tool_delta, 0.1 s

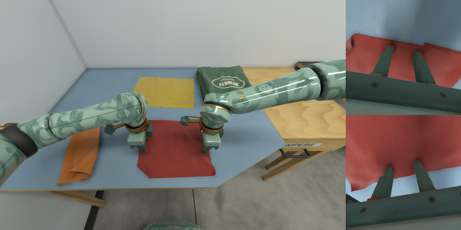R 122 456 242, 1 100 1, -1 -1 100, 38. L -113 455 246, 1 100 0, -1 0 100, 38. Base. Head 0 49. Camera 1290, 0 75 66, 100 0 0

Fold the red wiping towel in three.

R500500503500500500500 L500500505500500500501 B500500500 E501500
